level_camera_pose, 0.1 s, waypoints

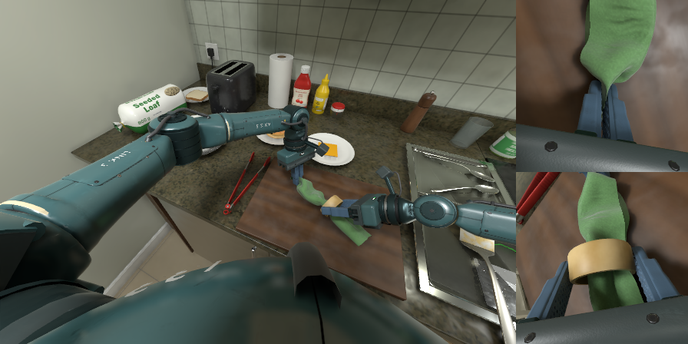R 209 445 279, -66 62 43, 73 38 57, 62. L 130 463 392, 15 96 -25, -84 -1 -55, 4. Base. Camera 495, 0 73 68, 100 0 0
R552611320434562543573538557062 L533616348515596475416499445004 B500500500

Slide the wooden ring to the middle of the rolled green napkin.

R550611324434562543573538557057 L533616348515596475416499446000
